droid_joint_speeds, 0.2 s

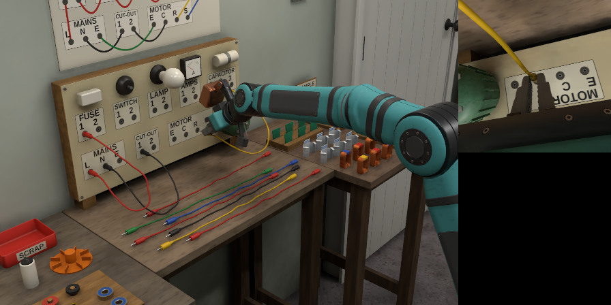R joints 33 23 78 18 26 -23, 919 -523 112, 74 -31 -60, 39 92 0, 10. Base. Camera 294 852 723, 34 -84 -41, -93 -37 -3

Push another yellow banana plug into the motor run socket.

[0.00, 0.04, -0.05, -0.01, 0.01, 0.01, 1.00, 0.000, 0.000, 0.00]
